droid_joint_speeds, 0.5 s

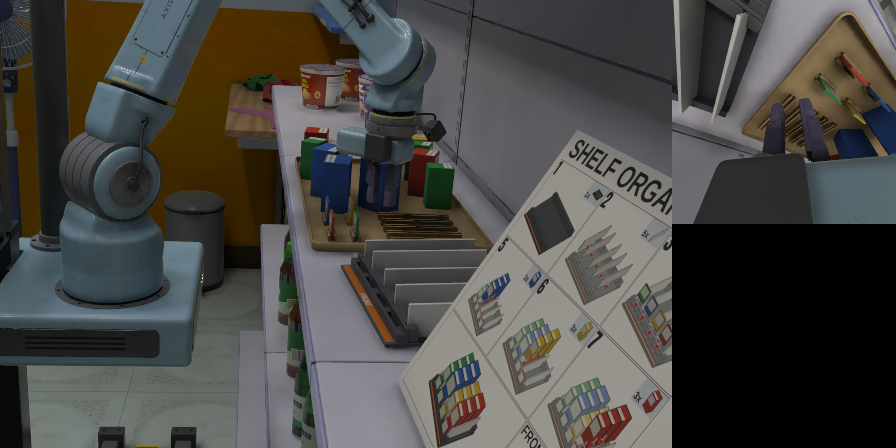R joints -36 22 -60 119 8 61 76, 448 -79 86, 0 0 -100, -77 64 0, 16. Torso joints 541. Base. Camera 251 -1194 413, 11 94 -31, 99 -10 6

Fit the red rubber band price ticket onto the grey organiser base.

[-0.24, -0.35, 0.22, 0.42, -0.25, -0.39, -0.51, 0.78, 0.000, 0.000, 0.000, 0.000]
